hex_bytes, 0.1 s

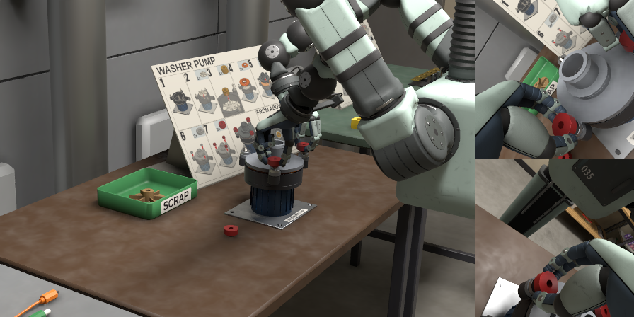R 159 502 1621, 0 100 1, 61 1 -79, 22, tips 13 22 104, 20 56 105, 6 57 105, -8 36 47. L 91 502 1514, 1 100 -1, 81 -1 -59, 22, tips 13 -21 104, 20 -56 105, 6 -55 106, -9 -37 47. Base. Camera 643, 1 32 95, 100 -3 0

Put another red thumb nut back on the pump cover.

8008008008037F8A3FE8F8008008008008008008008008008008008007FA8098028107F3A61E8E80A7EC7FB80780B7F2800800800800800800800800800
